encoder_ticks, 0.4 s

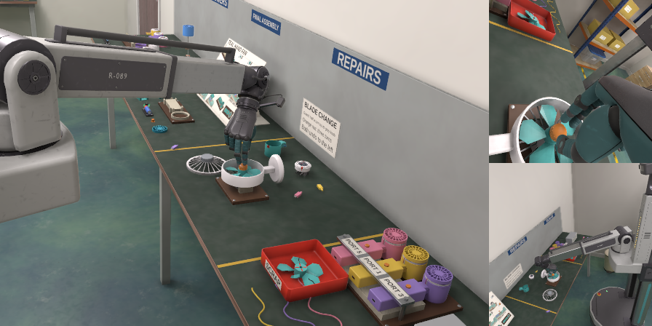R joints -14 77 251 -14 -112 157, 661 92 102, 0 -1 -100, -81 -58 0, 16, tips 14 31 122, 23 61 122, 7 63 123, -7 28 64, -17 31 56. Torso joints 698. Base. Camera -156 -884 712, 58 69 -44, 78 -62 7
1892,2928,251,1887,775,3836,16,14,31,122,23,61,122,7,63,123,-7,28,64,-17,31,56,698,0,0,2048

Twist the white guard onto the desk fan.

1826,2947,219,1751,844,3580,39,15,19,122,23,77,123,6,76,123,-8,30,73,-17,31,65,698,0,0,2048
